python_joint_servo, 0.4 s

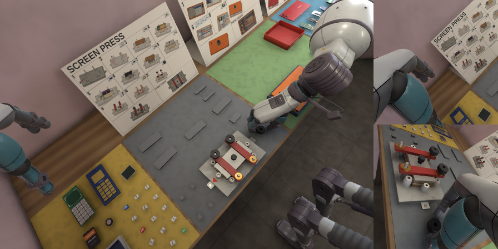R joints 124 35 -96 140 52 -67 62, 481 83 22, 0 0 -100, 62 78 0, 21, tips 21 29 153, 22 87 154, 9 54 92. L joints 19 107 31 89 113 -67 -10, 704 582 326, 0 0 -100, -95 30 0, 119, tips 21 14 152, 30 -130 154, 6 -130 154. Torso joints 287. Camera 395 442 648, 41 -26 -88, -68 -72 -10
right.servo_j([2.166, 0.604, -1.677, 2.444, 0.903, -1.163, 1.081])
right.gripper.move(0.021)
right.move_thumb(0.021, 0.029, 0.153)
right.move_index(0.022, 0.087, 0.154)
right.move_middle(0.009, 0.054, 0.092)
left.servo_j([0.336, 1.870, 0.544, 1.554, 1.971, -1.171, -0.179])
left.gripper.move(0.119)
left.move_thumb(0.021, 0.014, 0.152)
left.move_index(0.030, -0.130, 0.154)
left.move_middle(0.006, -0.130, 0.154)
torso.move(0.287)

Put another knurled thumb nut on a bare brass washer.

right.servo_j([2.164, 0.603, -1.677, 2.444, 0.901, -1.163, 1.082])
right.gripper.move(0.013)
right.move_thumb(0.021, 0.035, 0.153)
right.move_index(0.023, 0.081, 0.155)
left.move_thumb(0.021, 0.013, 0.152)
